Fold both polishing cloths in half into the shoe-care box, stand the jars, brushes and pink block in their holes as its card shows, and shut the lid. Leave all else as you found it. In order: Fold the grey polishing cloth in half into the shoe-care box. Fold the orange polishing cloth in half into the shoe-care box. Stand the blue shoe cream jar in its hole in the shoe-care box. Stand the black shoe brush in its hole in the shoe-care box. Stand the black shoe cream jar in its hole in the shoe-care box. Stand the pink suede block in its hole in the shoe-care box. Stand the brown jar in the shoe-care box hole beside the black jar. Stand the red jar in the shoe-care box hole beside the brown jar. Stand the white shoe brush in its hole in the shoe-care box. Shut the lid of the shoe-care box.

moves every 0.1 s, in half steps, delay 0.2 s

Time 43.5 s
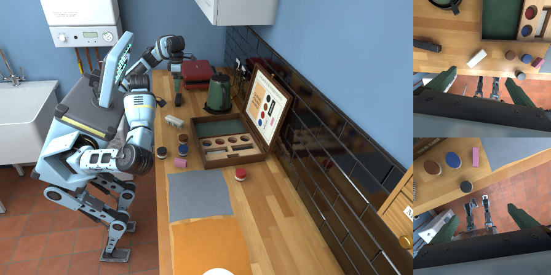C538 R440666475500600499503499400110e444650408 L466654555501600500503500400110e427638610

R500458500500500500500e493458499 L502458499e495458496
R502460499e493460499 L502462499e495458496
R503472501e494466497 L503474501501500502500e497464499
R503488501501500502500e495478496 L503488501e498478501
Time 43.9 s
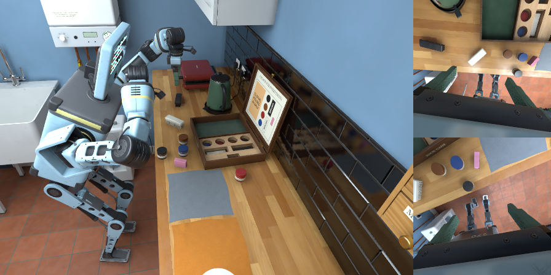C538 R440657475501600499503499400110e443641408 L466645554501600500503500400110e426628609

Re499494498 L503498501
hold
hold
hold
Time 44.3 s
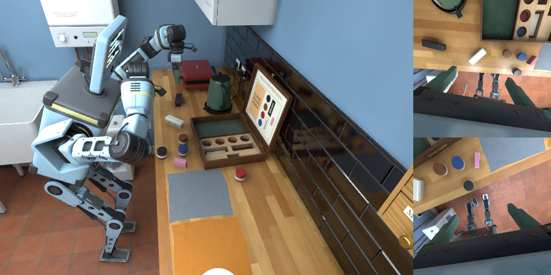C538 R440655475499600500503500400110e442636407 L467643555500600501503501400110e425623609

hold
B501499496
L500500500 B505496485
B510492469
